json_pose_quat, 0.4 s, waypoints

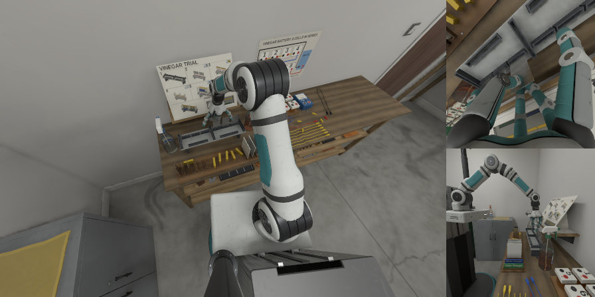R 670 165 196, 15 6 -99, 96 23 16, 0, tips 0 -5 145, 90 -29 145, 6 7 147, -6 7 147, -89 -29 145. Base. Head -5 58. Camera 12 182 892, 52 -5 -85, -9 -100 0
{"arm": {"position": [0.670, 0.165, 0.196], "rotation": [0.041, 0.615, 0.784, 0.071], "gripper": 0.000, "thumb": [0.000, -0.005, 0.145], "index": [0.090, -0.029, 0.145], "middle": [0.006, 0.007, 0.147], "ring": [-0.006, 0.007, 0.147], "little": [-0.089, -0.029, 0.145]}, "base": [0.000, 0.000, 0.000], "head": [-0.088, 1.016]}

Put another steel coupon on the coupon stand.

{"arm": {"position": [0.670, 0.165, 0.170], "rotation": [0.039, 0.617, 0.782, 0.075], "thumb": [0.000, 0.005, 0.139], "index": [0.091, -0.029, 0.145], "middle": [-0.003, -0.004, 0.139], "ring": [0.002, -0.003, 0.139]}, "base": [0.000, -0.001, 0.000]}
